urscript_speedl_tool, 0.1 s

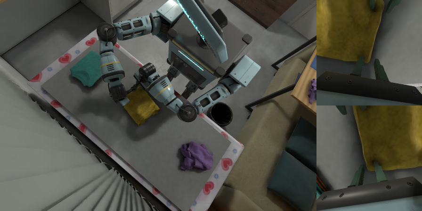R -67 1038 346, 3 99 15, 66 9 -74, 30. L 38 1027 440, -16 99 -1, -65 -10 75, 30. Base. Camera 1086, 15 95 29, 99 -16 0

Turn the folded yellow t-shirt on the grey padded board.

speedl(in_tool([0.009, -0.014, -0.076, 0.00, 0.00, 0.00]), a=5) # right
rq_move(183) # right
speedl(in_tool([0.007, 0.013, -0.073, 0.00, 0.00, 0.00]), a=5) # left
rq_move(185) # left
set_base([0.000, 0.000, 0.00])
